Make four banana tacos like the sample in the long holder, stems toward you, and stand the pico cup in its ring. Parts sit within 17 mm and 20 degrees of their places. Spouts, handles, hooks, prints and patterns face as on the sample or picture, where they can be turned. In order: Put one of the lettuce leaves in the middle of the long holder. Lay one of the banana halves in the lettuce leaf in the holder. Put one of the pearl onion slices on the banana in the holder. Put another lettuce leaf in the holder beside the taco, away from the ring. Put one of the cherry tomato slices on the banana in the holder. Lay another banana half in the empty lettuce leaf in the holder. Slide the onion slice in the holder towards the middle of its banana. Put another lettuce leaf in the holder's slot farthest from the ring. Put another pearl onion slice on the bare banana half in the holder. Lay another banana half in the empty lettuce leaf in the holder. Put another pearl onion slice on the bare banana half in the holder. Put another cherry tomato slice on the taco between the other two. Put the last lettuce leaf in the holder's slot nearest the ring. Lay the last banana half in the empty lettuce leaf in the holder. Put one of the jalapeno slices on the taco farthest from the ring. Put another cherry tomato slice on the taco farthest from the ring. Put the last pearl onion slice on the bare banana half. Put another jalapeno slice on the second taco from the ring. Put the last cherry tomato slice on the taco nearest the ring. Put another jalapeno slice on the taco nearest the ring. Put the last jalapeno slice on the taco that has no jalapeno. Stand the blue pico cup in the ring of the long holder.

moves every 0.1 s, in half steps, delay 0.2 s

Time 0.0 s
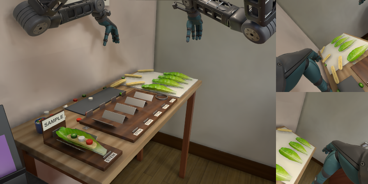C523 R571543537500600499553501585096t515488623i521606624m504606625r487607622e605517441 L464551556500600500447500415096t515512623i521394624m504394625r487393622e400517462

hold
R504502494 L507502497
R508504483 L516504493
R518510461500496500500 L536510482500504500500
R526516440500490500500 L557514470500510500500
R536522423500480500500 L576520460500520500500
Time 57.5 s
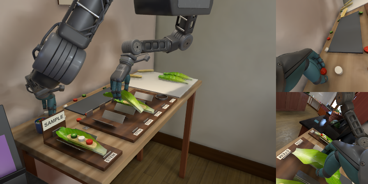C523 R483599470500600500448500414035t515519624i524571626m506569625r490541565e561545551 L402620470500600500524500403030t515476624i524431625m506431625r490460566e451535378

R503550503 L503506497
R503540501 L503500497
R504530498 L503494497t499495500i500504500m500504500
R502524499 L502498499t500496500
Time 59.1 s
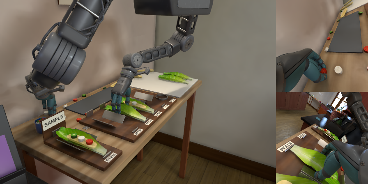C523 R484611470499600499448499414062t515509625i523584626m506587625r490541566e562546549 L403620470500600500524500403016t515470624i524439626m507439625r490459563e451535377

R505498506t499475494i501513498m500507500 L501468502
R507492510t500477494i500499500m500498500 L503444503
R501478502t500505501i500495501m500495501 L512424503t500495499r500499498e500480470
R498470496t500516504i500494501m500495500 L534422502500502500500e510480467
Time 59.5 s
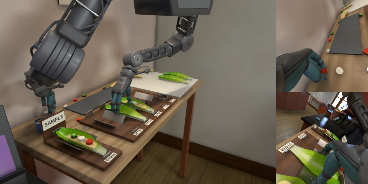C523 R484610471500600500448500414096t515484620i524597624m506596625r490541566e562546550 L403613470500600500524500403015t516470624i524439625m507439625r490459560e450532375

R498466501t500517504i500492500m500495500 L568436509500504500500
R500450515t500518502i500488500m500488500 L594462515500510500500
R497438532500504500500t500514501i500487500m500488500 L606486516499514498500
R491450563500514500500t500512500i500494500m500490500 L610498517499518498500
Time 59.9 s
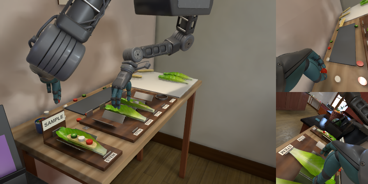C523 R484603472500600500448500414071t515501624i524586625m506588625r490541566e562545552 L415600471499600500520500402015t516470624i524439625m507439625r490458559e454529368

R489474584500526500500t500510500i500496500m500495500 L610502517502518499500
R490494585500534500500t500502500i500498500m500498500 L612502516502520499500
R491500574500536500500t500502500 L612500516500520500500
R490502570500538500500m500499500 L610500517500520500500
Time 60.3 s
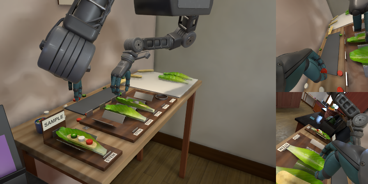C523 R482596487500600500435500424049t515514624i524578625m506578625r490541566e569541559 L438600475500600500507500400015t516470624i524439625m507439625r490458559e460530366

R491504569500538500500t500506500i500497500m500497500r500500498 L610500517499518498500
R491504569500538500500t500502500i500499500m500499500r500499500 L609500515499520498500t499495499
R491504568500538500500t500506500i499497500m500498500r500500498 L609500515500520500500e545518508
R491504568500538500500t500499500i500502500m500502500r500500501 L608500517500520500500
